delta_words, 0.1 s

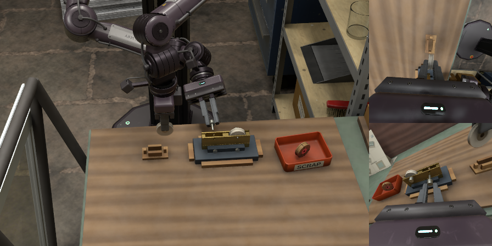R 66 1057 1073, 19 40 -90, -95 31 -6, 13. L -61 992 1000, 0 100 3, -7 -3 100, 13. Base. Camera 1127, -1 70 71, 100 1 0

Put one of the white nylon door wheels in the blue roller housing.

R right 0 tipaway 0 close 13 L right 47 up 8 away 1 tipaway 3 close 13 B500500500
